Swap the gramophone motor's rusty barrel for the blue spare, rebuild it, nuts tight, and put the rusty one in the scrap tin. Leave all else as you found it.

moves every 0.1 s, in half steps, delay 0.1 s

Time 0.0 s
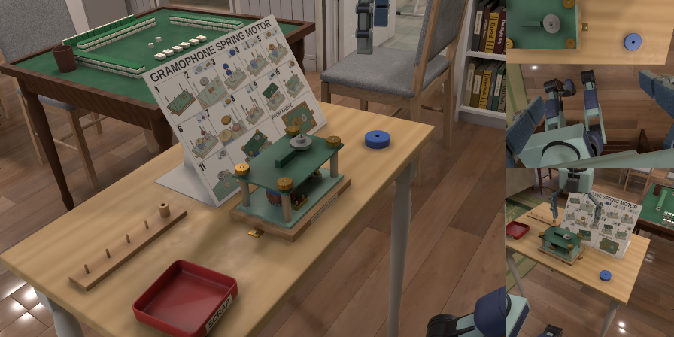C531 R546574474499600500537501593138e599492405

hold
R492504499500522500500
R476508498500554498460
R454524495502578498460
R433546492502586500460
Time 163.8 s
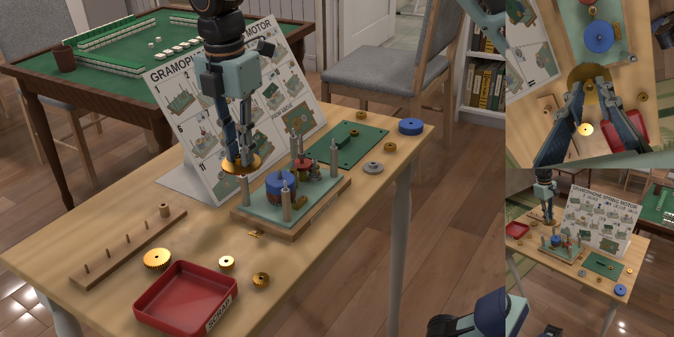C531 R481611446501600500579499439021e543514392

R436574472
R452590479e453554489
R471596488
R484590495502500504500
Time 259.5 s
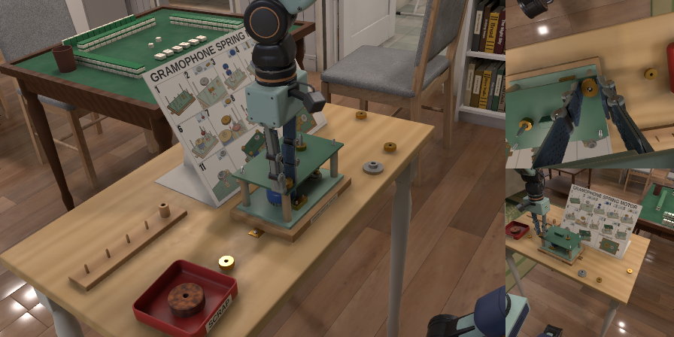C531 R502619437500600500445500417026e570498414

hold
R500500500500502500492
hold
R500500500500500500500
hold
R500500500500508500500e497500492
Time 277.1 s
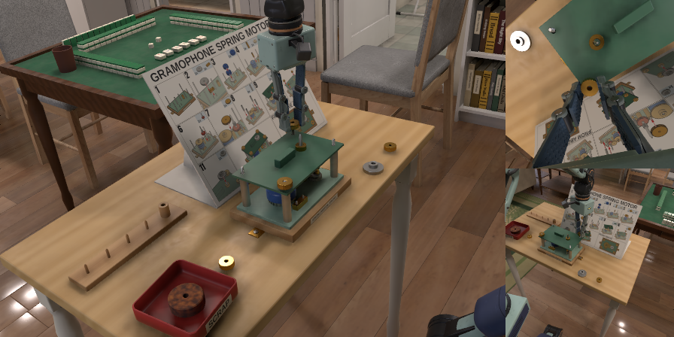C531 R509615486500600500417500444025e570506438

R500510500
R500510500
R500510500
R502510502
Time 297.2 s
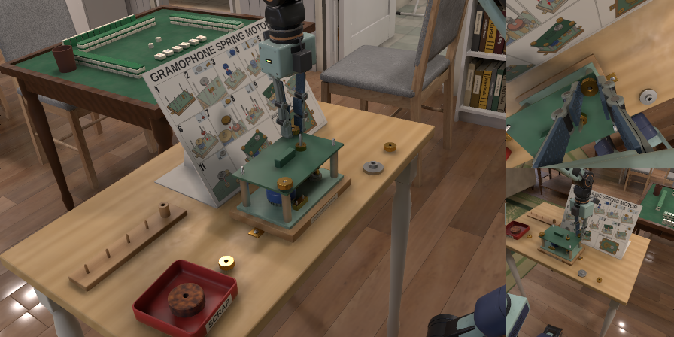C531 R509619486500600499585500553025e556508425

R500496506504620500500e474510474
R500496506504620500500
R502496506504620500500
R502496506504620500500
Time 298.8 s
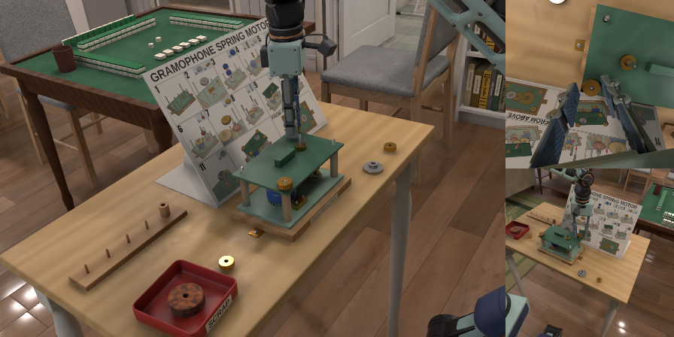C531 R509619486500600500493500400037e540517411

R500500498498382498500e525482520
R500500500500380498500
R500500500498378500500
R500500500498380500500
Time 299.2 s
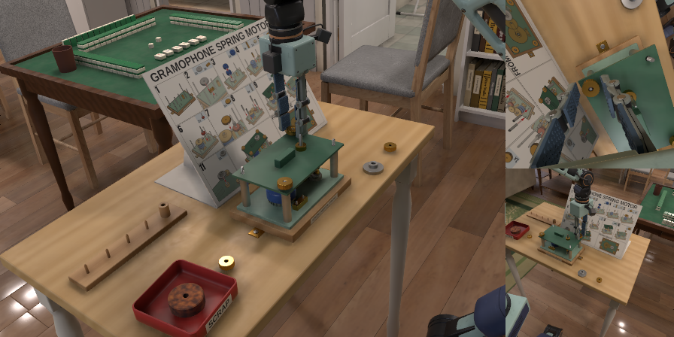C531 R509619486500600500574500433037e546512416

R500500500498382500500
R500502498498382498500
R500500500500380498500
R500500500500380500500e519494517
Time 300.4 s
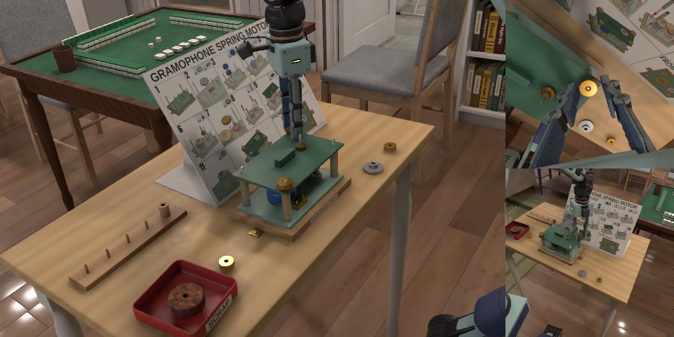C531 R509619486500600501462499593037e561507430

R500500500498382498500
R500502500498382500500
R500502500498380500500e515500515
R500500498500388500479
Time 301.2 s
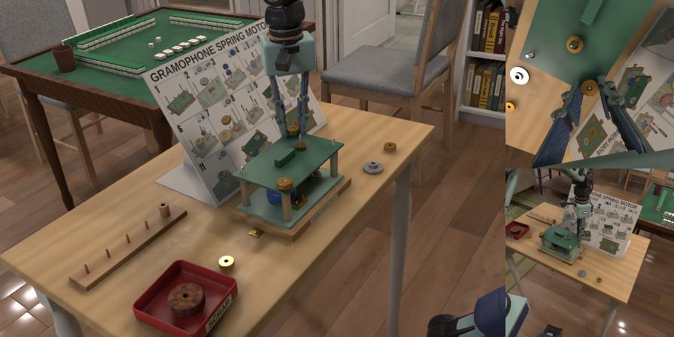C531 R509619486500600500400500492026e567507436

R500500502502616500500
R500500502502620500500
R500500502502620500500
R500500502502620500500
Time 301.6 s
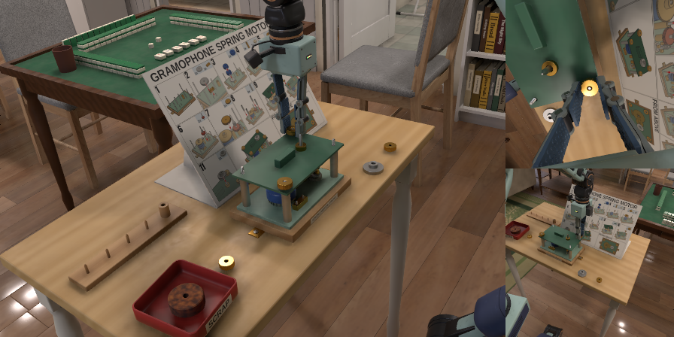C531 R509619486500600500429500570025e564507433

R500500502502620500500
R500498502504620500500
R500498502504620500500
R500498504504620500500
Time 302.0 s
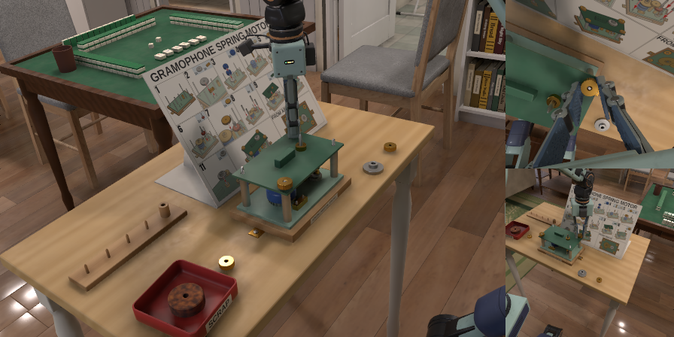C531 R509619486500600499511501599025e560508429

R500498504504620500500
R500498504504618500500e476504474
R500498504504620500500
R500496506504620500500
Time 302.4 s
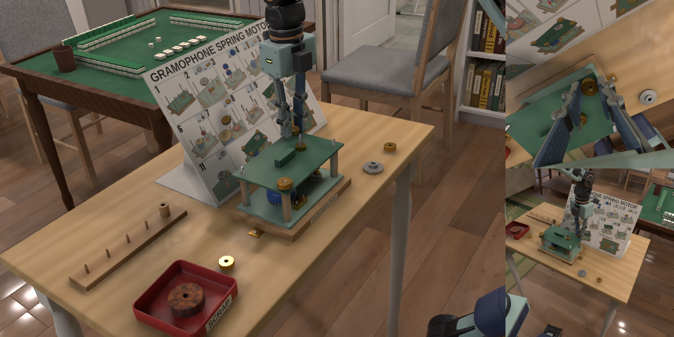C531 R509619486500600499584501554025e555508425

R500496506504610500500
R500496506504596500500
R502496506504578500500
R502496506504558500500
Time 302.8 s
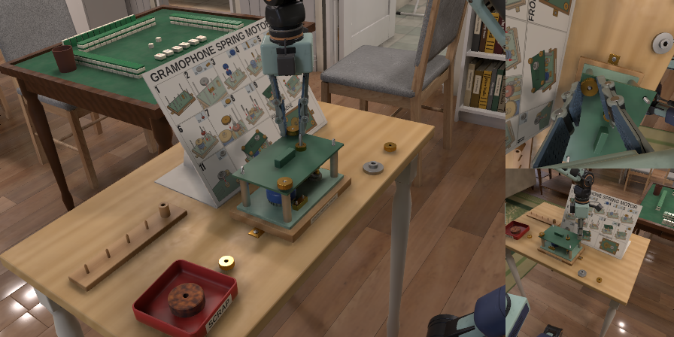C531 R508619486500600499598500481025e551510420

R502496506502532500500
R502496506502512500500
hold
hold
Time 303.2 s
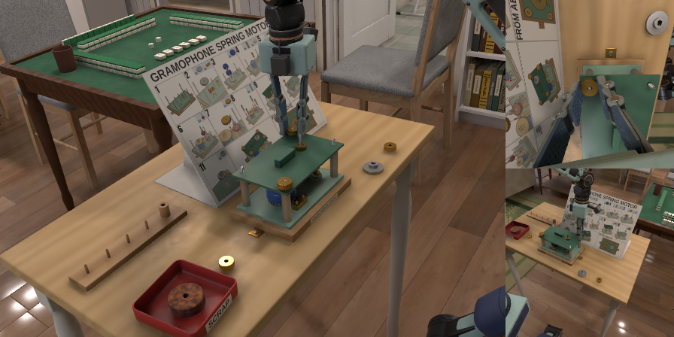C531 R508619486500600499592500462025e549511419

R500500500500500500500
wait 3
R500500500500500500517
hold
hold
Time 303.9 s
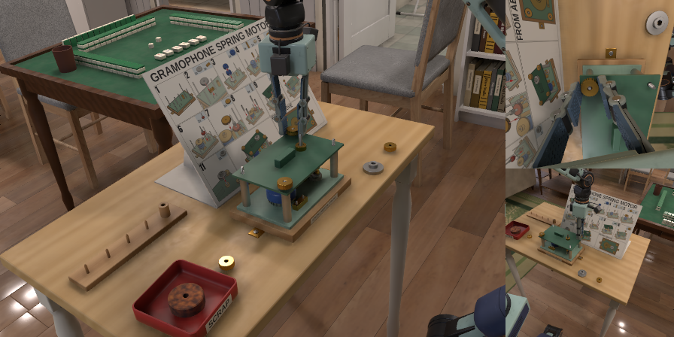C531 R508619486500600499592500462033e549511419

R500500500
hold
hold
R502478502502504500500
R500456502502508500500
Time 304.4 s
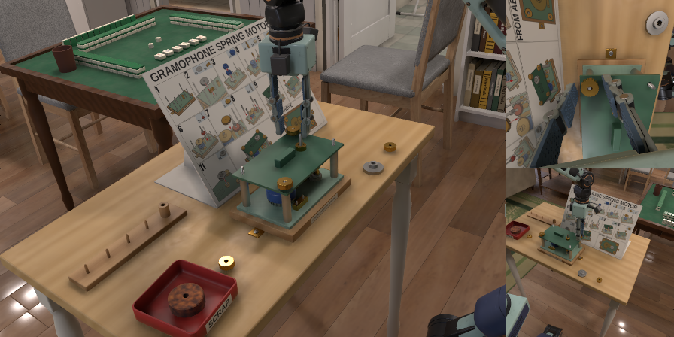C531 R508619486500600499592500461042e549511419

R493446486500508500500
R484452467500506500500
R468464438500506500500
R458480417500508498500
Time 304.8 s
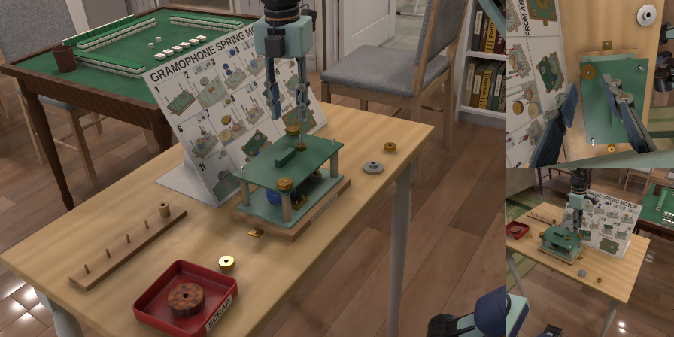C531 R506608481499600500590501456042e553507415

R454498407500508498500
R454510407500506500500
R454520407500506500500
R454526409500506500500
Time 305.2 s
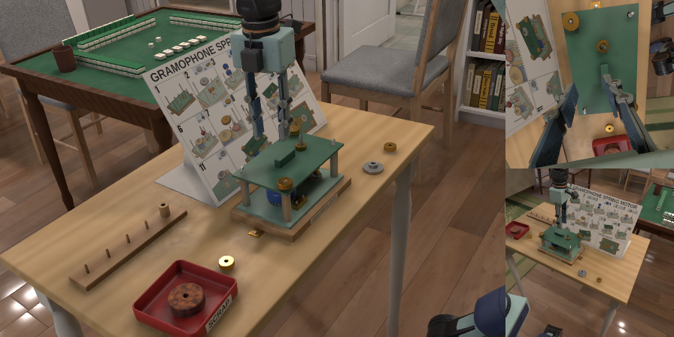C531 R496608461500600501588500452042e554505405

R456532409498506500500
R456534409498506502500
R456538413500508502500
R458544415500508500500
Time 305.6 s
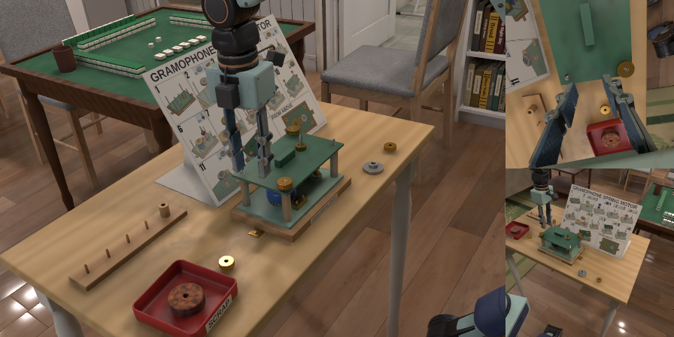C531 R487615441500600500585500447042e552506397

R458552417500506500500
R460558418500506502500
R465564428500506502500
R470570440498506502500
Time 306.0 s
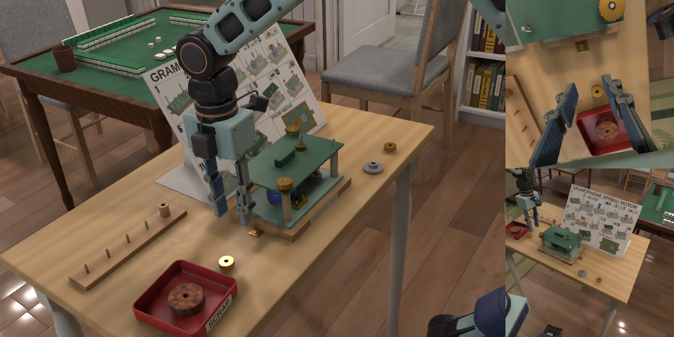C531 R478627423500600501582500443042e546511389

R479564461498506502500e466534476
R491550481500506500500e477526484
R497526492e490512495
Re498502500
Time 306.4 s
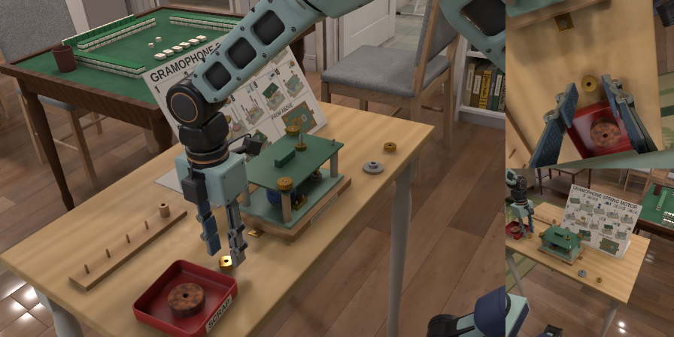C531 R475640415501600501579500439042e539518384

hold
R500500500
hold
R498504502
R496506502
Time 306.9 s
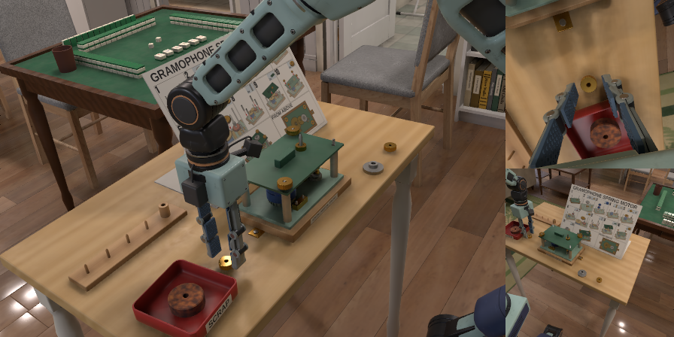C531 R475640415501600500579500439042e538519384

R498508502
R500508500
R500508500
R500508500
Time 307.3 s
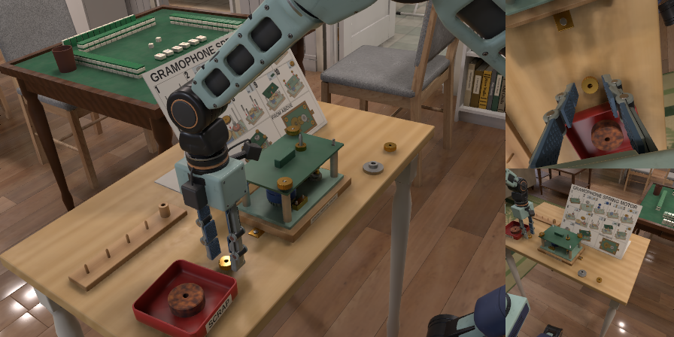C531 R474641416501600500579500439042e537520384

R500508500
R500508500
R500508500
R500508500
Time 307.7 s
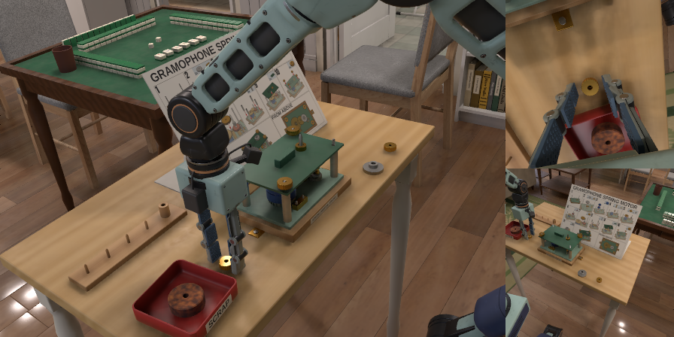C531 R474643416501600500579500439042e536520384

R500506500
hold
hold
hold
R500500500500500502474
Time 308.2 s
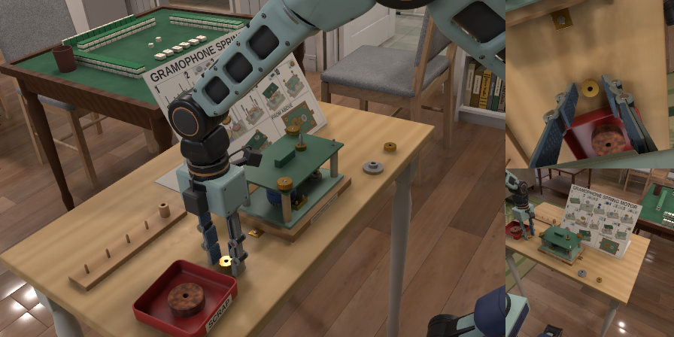C531 R474644416501600500579500439042e536521384

hold
R500500500500500500500
R500500500
hold
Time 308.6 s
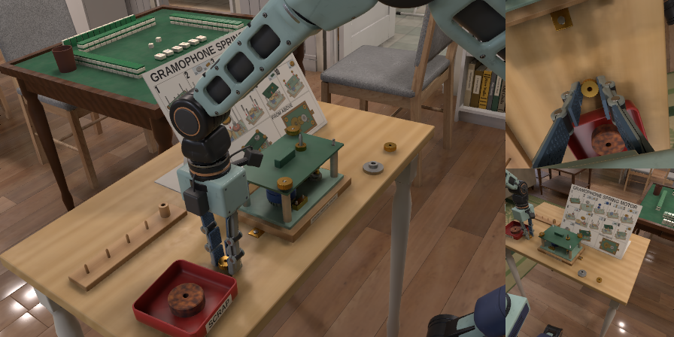C531 R474644416500600500579500439026e536521384

hold
hold
hold
R500484500500484500500
R500470502500464500500
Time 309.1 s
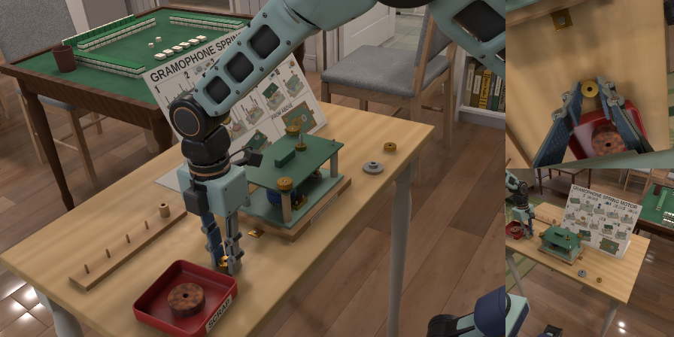C531 R474644416500600500579500439025e536521384

R500462506498434498500
R503462510498406498500
R505462516500394498500
R507462522500392498500
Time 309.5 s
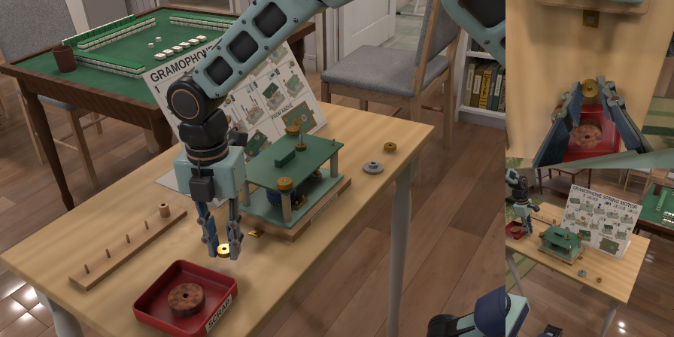C531 R474637417500600500598500482025e540516390

R506464528498392498500
R506466532498390498500
R508468532498392498500
R508470534500390498500
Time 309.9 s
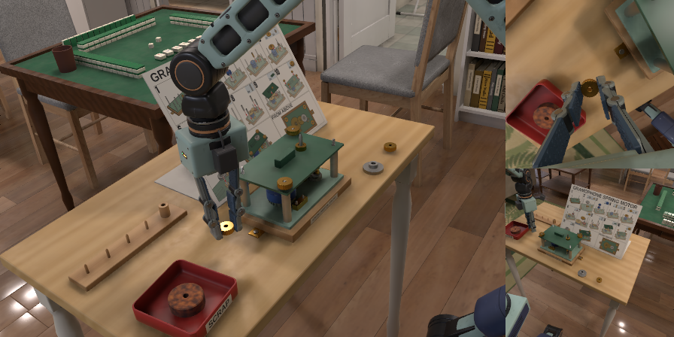C531 R476629423500600500581500559025e545511399

R508472536500394498500
R508472536500392498500
R509474538498392498500e518492531
R509476540498390498500
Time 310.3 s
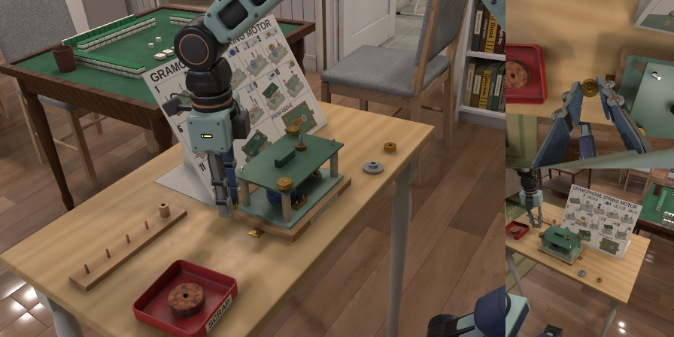C531 R478622430500600500513500599025e550508408

R509476540500390500500
R511478539500390500500
R511480539500392498500
R509480540498392498500
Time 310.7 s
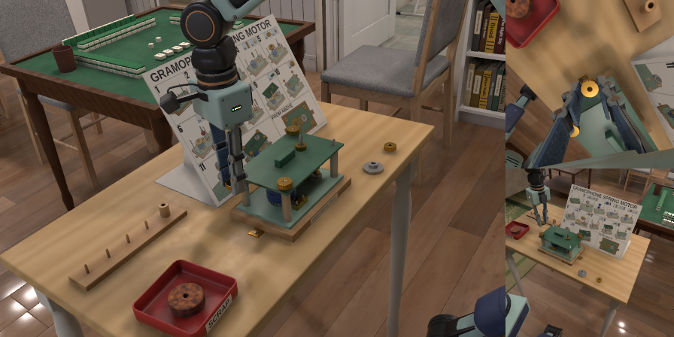C531 R480617439500600500436500576025e554507415

R509482538498392498500
R509486538500390500500
R508490532500390500500
R508494528498392500500
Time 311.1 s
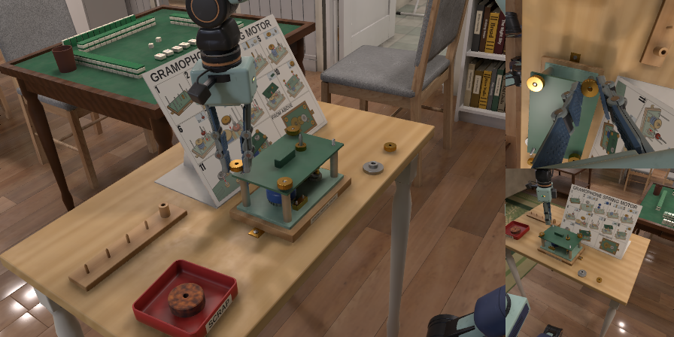C531 R482613447500600500400500506025e557507423

R505498520498392500500
R503504514500396500500
R500506506500428500500
R500508502500462500500
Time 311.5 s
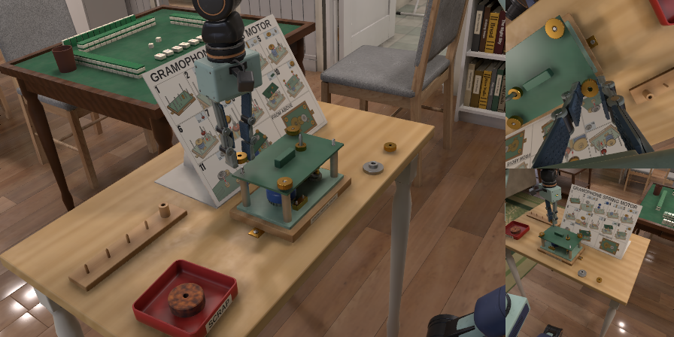C531 R483613452500600500427500432025e560508430

R500504500500484500500
hold
R500500500
R500500500500500500500
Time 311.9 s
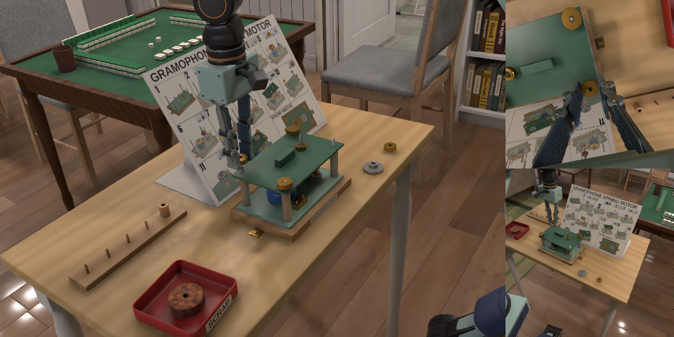C531 R483614452500600500440500420025e560508431

hold
R500504498
R502506498
R502508500
R502510500
R500512500
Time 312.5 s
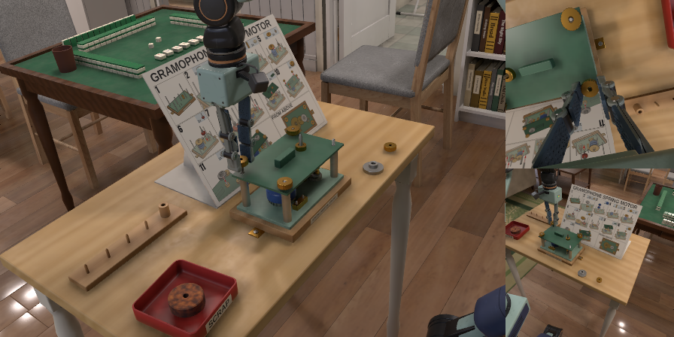C531 R483615452500600500440500420025e560508431

R500510500
R500510500
R500510500
R500510500
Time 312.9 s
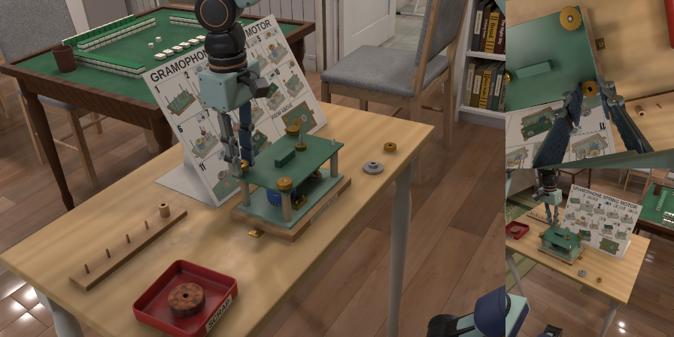C531 R483617452500600500440500420025e559509432

R500510500
hold
R500500500
hold
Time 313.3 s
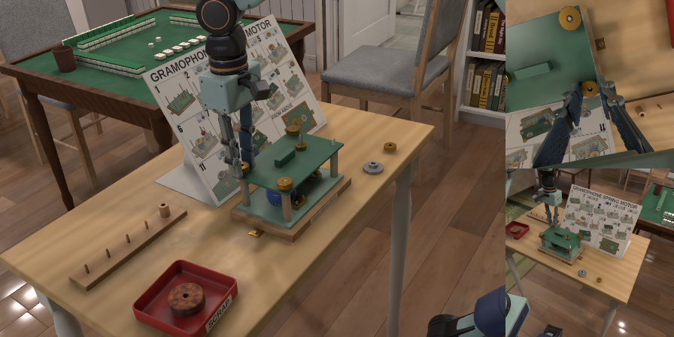C531 R483618452500600500440500420025e559509432

hold
hold
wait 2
R500500500500550500500
R500500500500600500500
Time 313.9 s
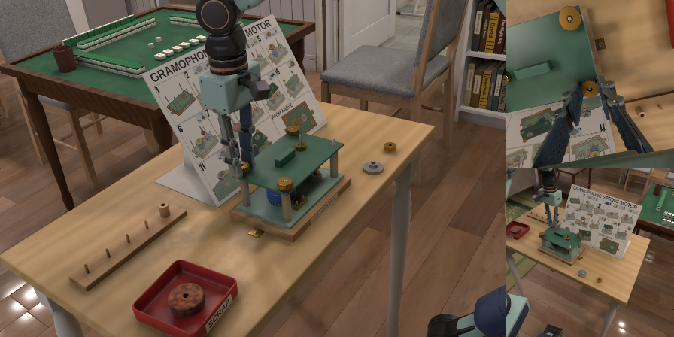C531 R483618452500600500440500420025e559509432

R500500500502618500500
R500500500502618500500
R500500502502620500500
R500500502502622500500
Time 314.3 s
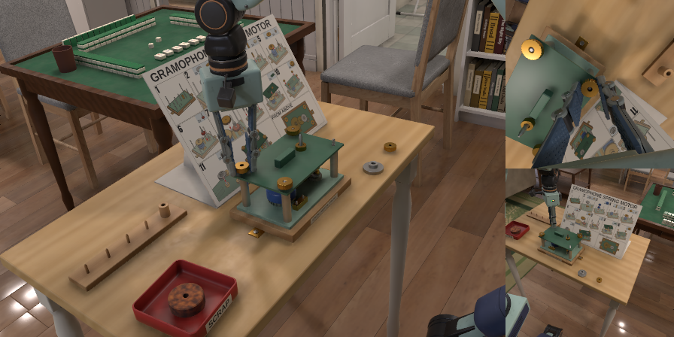C531 R483618452500600500401500488025e557508427

R500500502502620500500
R500500502502620500500
R500500502502622500500
R502500502504620500500
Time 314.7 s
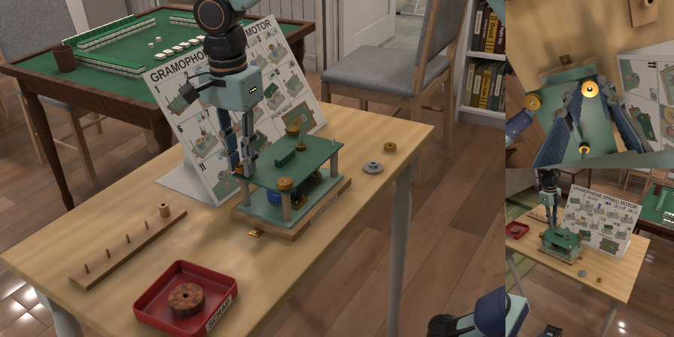C531 R483618452500600499429500570025e554508422

R502500502504620500500
R502498502504622502500
R502498502502620502500
R502498502502618500500
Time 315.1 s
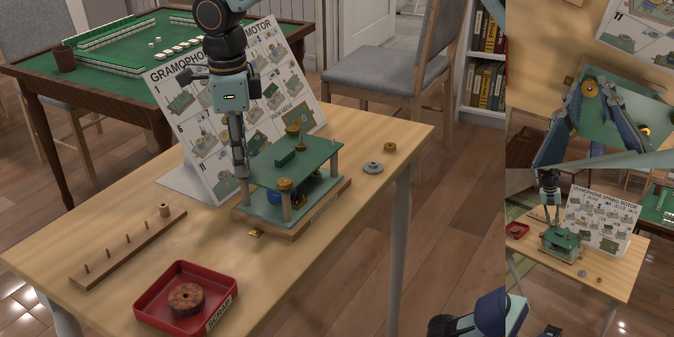C531 R483618452500600500512500599025e552508416

R502498502502620500500
R502498502504618500500
R502498502504620500500
R502498502502620500500e484508467
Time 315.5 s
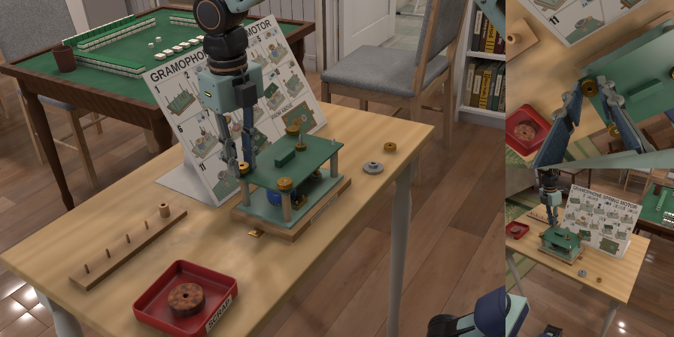C531 R483618452500600500585500553025e549509411

R502498502502620500500
R502496502502620500500
R502496502502620502500
R502496502504620502500
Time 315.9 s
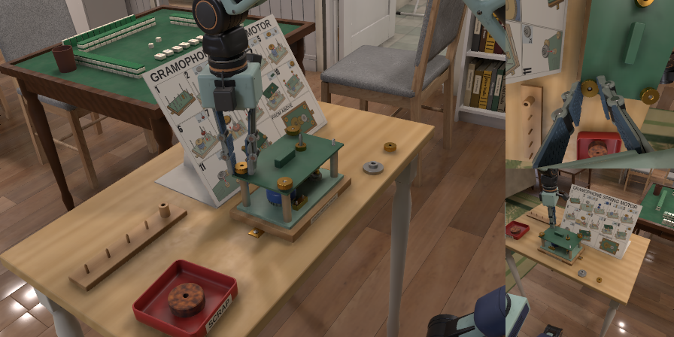C531 R483619452500600499594500467025e546511405

R500496502504620500500
R500496502502620502500
R500496504504620502500
R500496504502612502511
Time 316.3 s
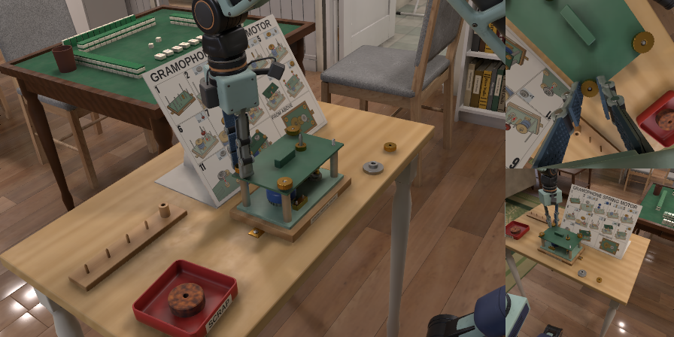C531 R483619452500600499532499405025e543513398

R500496504502572500500
R502498500502518500500
R500502498502454500500
R500500498500406498500
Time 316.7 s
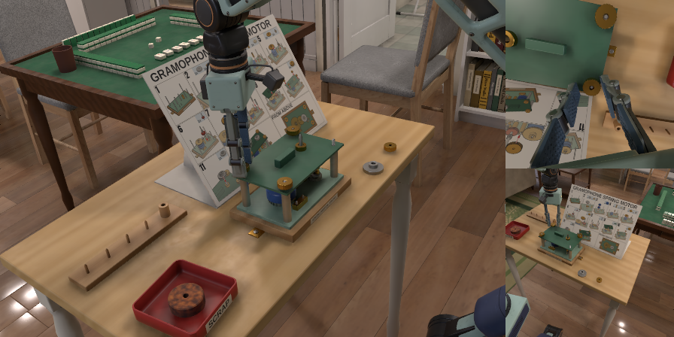C531 R483618452500600500481500402036e540515395

R500500500500384498500
R498502500500380498500e514486525
R500500500498382498500
R500500500498380498500
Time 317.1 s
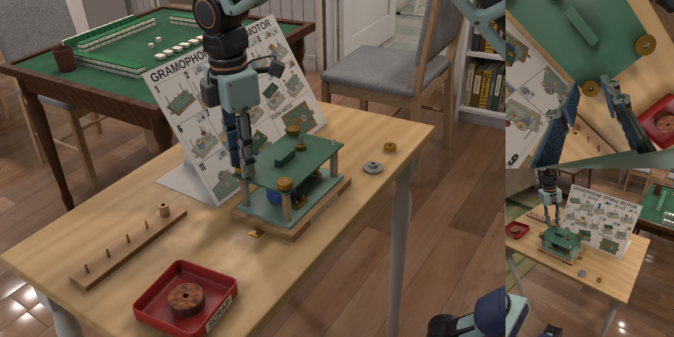C531 R483618452500600500556500417036e544512400

R500500500498380500500
R500502500498380500500
R500500500500380498500
R500500500500380498500
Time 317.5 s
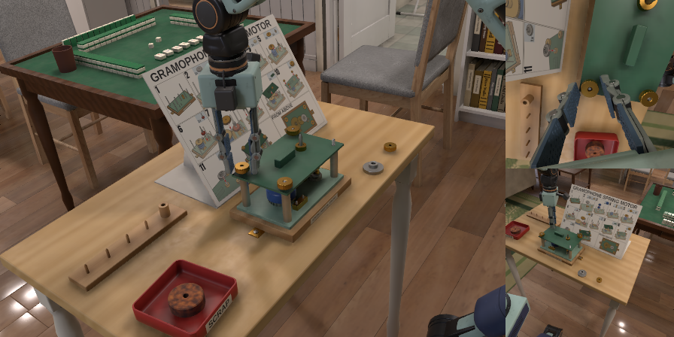C531 R483618452500600500600500493036e547510407

R500500498498382498500
R500500500498382500500
R500500500498380500500e511498519
R500500500498382498500
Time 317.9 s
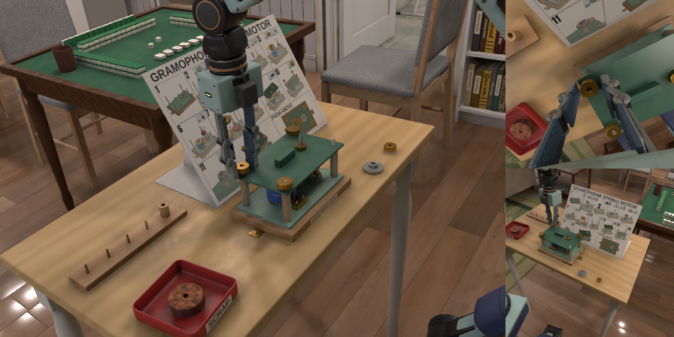C531 R483618452500600500568500574036e550508413

R500502500500382498500
R500500500500380500500
R500500498498380500500
R500500500498380498500
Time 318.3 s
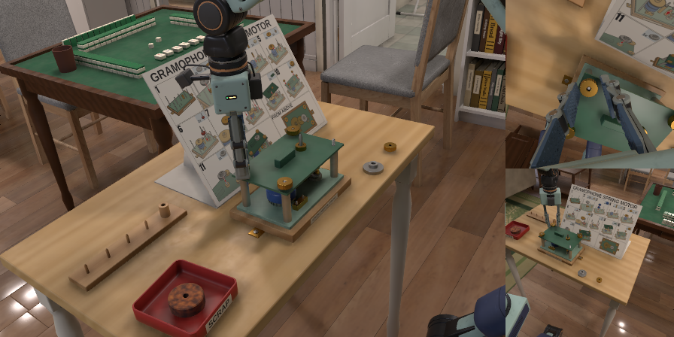C531 R483618452500600500485500599036e553508417

R500500500500382498500
R500500500500380500500
R500500500498380500500
R500500500498380498500
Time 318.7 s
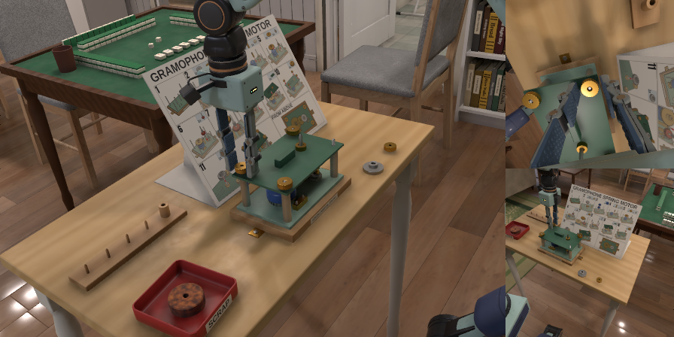C531 R483618452500600500413500550036e555508423

R500502498500380498500
R500502498500388500481
R500500500498430500500
R500500502498480500500
